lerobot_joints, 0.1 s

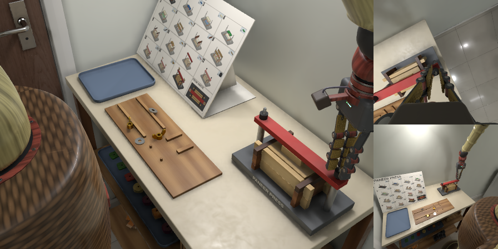R joints 13 33 36 75 -4 37 6, 642 -148 159, -2 -4 -100, -26 -97 5, 18. Torso joints 404. Camera 140 -510 732, 32 69 -66, 91 -42 0
{"j1.pos": 12.5, "j2.pos": 32.7, "j3.pos": 35.8, "j4.pos": 74.8, "j5.pos": -4.5, "j6.pos": 36.8, "j7.pos": 6.0, "grip.pos": 13, "t1.pos": 404.2}

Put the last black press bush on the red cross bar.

{"j1.pos": 13.7, "j2.pos": 32.8, "j3.pos": 36.0, "j4.pos": 75.0, "j5.pos": -0.4, "j6.pos": 35.7, "j7.pos": 1.5, "grip.pos": 9, "t1.pos": 404.2}
